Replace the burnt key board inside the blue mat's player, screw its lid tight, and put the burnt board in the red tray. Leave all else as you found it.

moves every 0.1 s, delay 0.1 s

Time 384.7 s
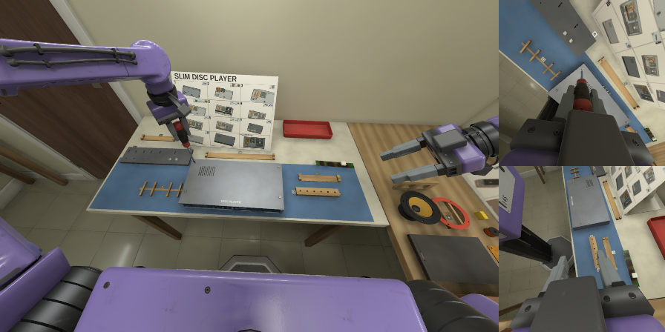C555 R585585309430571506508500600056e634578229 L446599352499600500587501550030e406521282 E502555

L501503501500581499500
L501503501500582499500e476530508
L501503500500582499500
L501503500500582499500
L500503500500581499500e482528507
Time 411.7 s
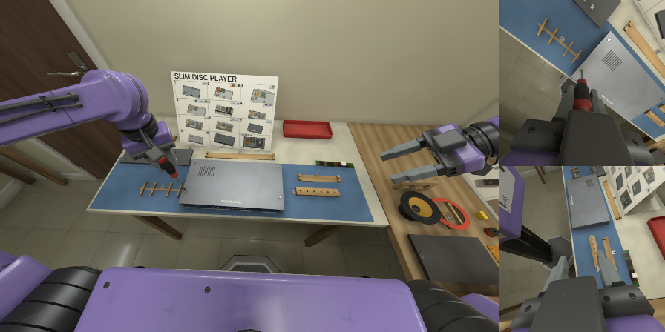C555 R585585309430571506508500600056e634578229 L443598321500600500590500544030e378541267 E502555

L499506499500467500500
L500506500500508500500e498507503
L501504501500543500500e496513506
L501503502501568500500e495518508
L501503502500580500500
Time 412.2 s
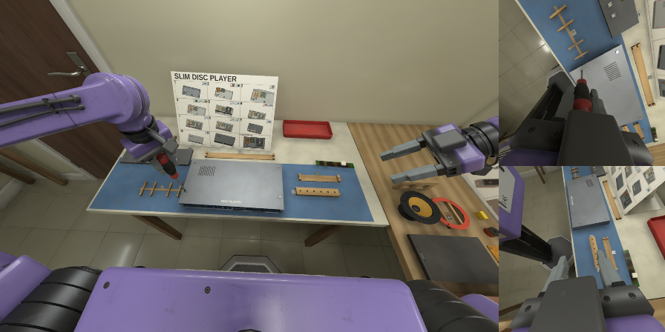C555 R585585309430571506508500600056e634578229 L443599320500600500575500566030e378541268 E502555

L501503502501585500500
L502502501501586500500
L502503501501587500500
L502503501501587500500
L502503500501587500500e496517506
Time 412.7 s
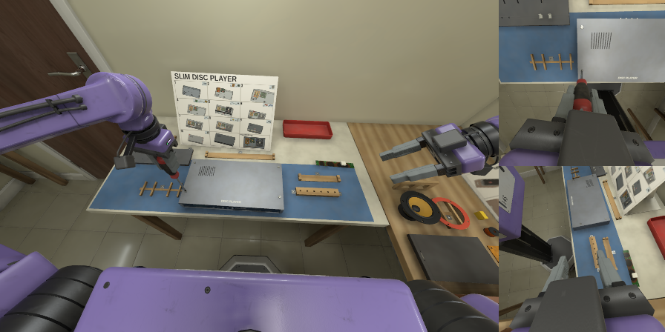C555 R585585309430571506508500600056e634578230 L444599321500600500593500464030e377546270 E502555

L501503500501587499500
L501503499501587499500
L500502499501587499500
L500503499501587499500
L500503499501587499500e496516502
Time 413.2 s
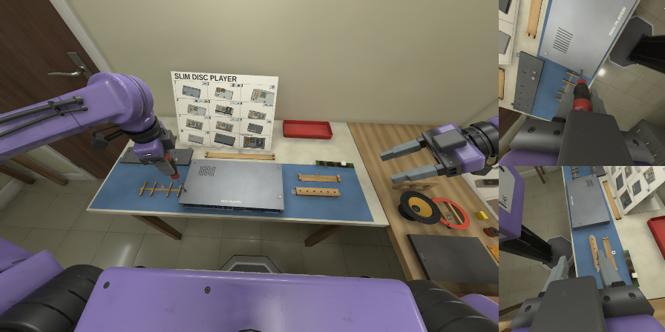C555 R585585309430571506508500600056e634578230 L445599320500600499519499402030e376551273 E502555

L500503499501587499500
L500503499501587499500
L499503499501587499500
L499503499501587499500
L498503500501587499500e497515500
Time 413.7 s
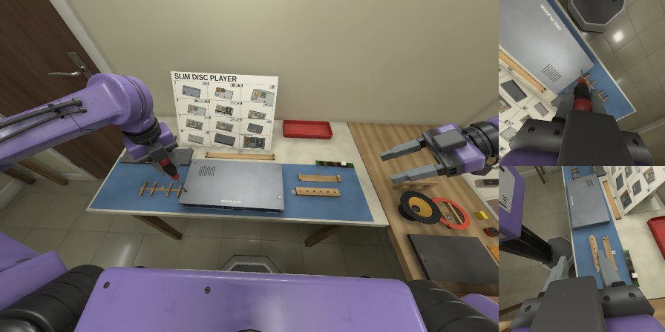C555 R585585309430571506508500600056e634578230 L444599319499600500414499450030e376555274 E502555

L498503500500587499500
L498503501500587499500
L498503501500583499500
L498503501500562499500
hold
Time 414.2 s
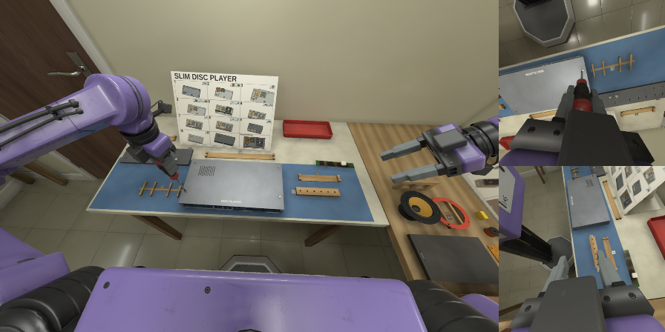C555 R585585309430571506508500600056e634578230 L444599319500600500416499555030e375559274 E502555

L499502500500517499500
hold
L500502500
hold
hold
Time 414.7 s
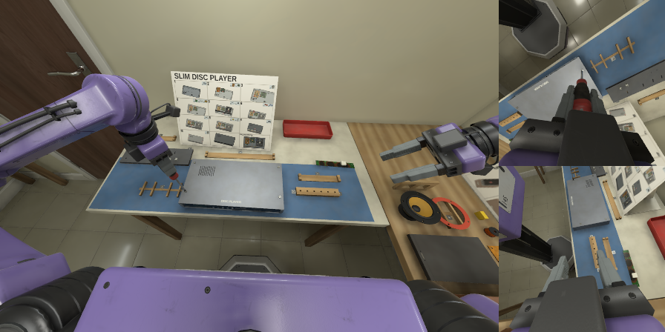C555 R585585309430571506508500600056e634578230 L443599319500600500430500572030e374560274 E502555

L500499500
L500496500500496500500
L501496500500476499500
L502496499500451500500e501496501
L502498499500431500500
L502499499500420500500
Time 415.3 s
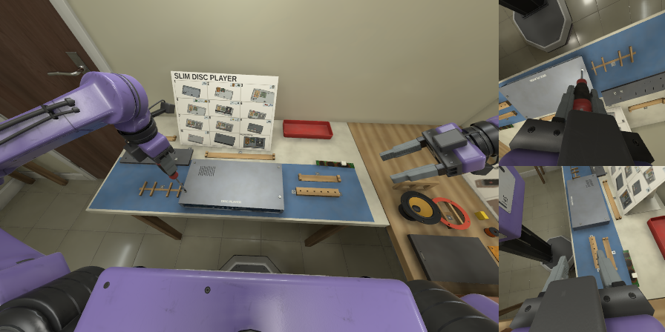C555 R585585309430571506508500600056e634578229 L444598319500600500413500550030e375559274 E502555

L502499501500416500500
L502499501500415500500
L502499501499415500500
L502500501500414500500e502490499
L501500502500414500500
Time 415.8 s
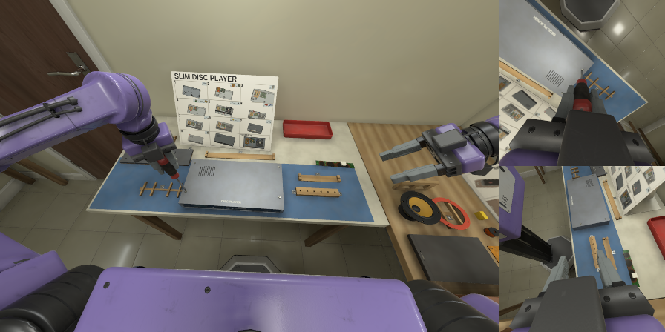C555 R585585309430571506508500600056e634578229 L444598319500600500415500447030e375556273 E502555

L501500502500414500500
L500499503500414500500
L500499502500414500500
L499499502500414500500e502489496
L499500502500414499500
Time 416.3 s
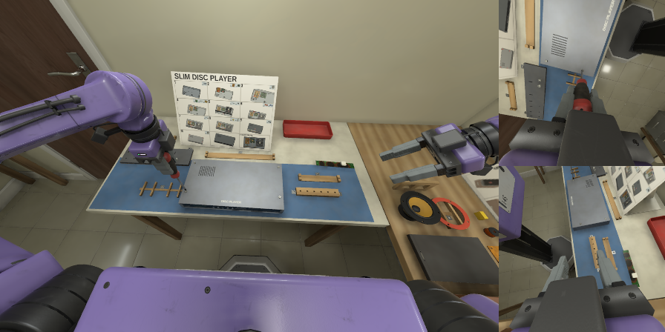C555 R585585309430571506508500600056e634578229 L445598320500600500512500401030e376551272 E502555

L498500502500415499500
L498500501500415499500
L498499501499415500500e502486493
L498499500499414500500
L498499500499414500500
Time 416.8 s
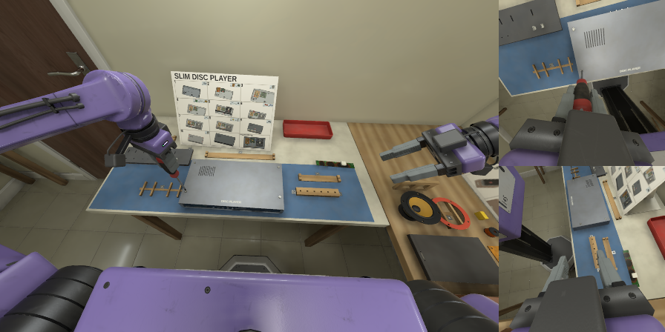C555 R585585309430571506508500600056e634578229 L444598321500600500590500457030e377546270 E502555

L498500499500414500500e504484491
L497500499500414500500e503487492
L498500498500418500500e501492494
L498503499500439500500
L499506499500467500500
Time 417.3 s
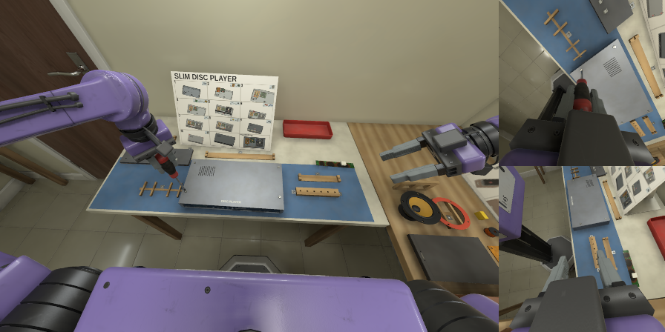C555 R585585309430571506508500600056e634578229 L443598320500600500571500570030e378541267 E502555

L500506500500507500500
L501504501501541500500e496513505
L501503502501564500500e495517507
L501503502501575500500
L501503502501579500500
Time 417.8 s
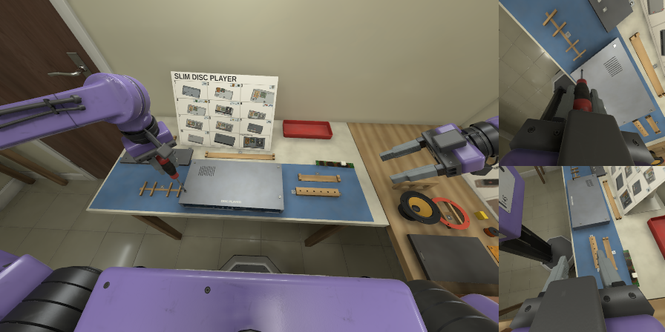C555 R585585309430571506508500600056e634578229 L443599321500600500585500552030e378542268 E502555

L502503501501581500500
L502503501501581500500
L502503501501582500500
L502503501501581500500e497515506
L501503500501582500500
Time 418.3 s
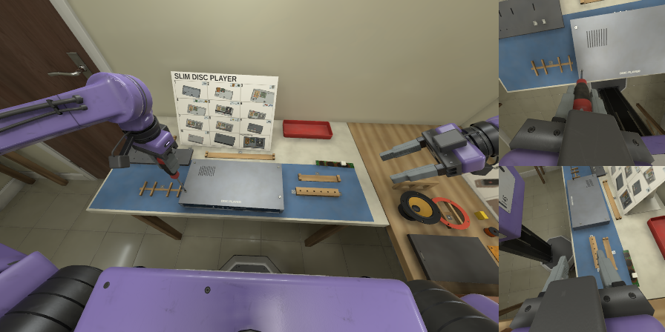C555 R585585309430571506508500600056e634578230 L444599321500600500588500453030e377547271 E502555

L501503500501581499500
L501503499501582499500
L501503499501582499500
L501503499501582499500e496516503
L500503499501582499500
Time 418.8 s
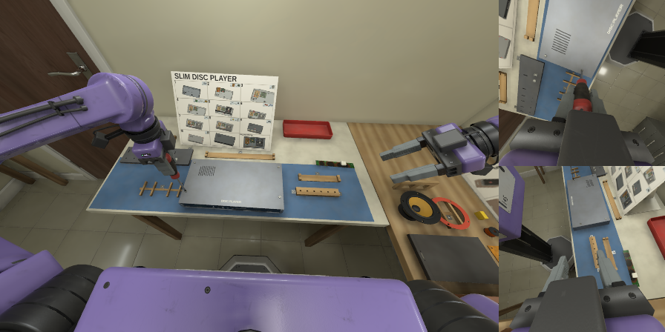C555 R585585309430571506508500600056e634578230 L445599320500600499504499400030e376551273 E502555

L500503499501583499500
L499503499501583499500
L499503499501579499500
L499503500501560499500
L500503500500538499500
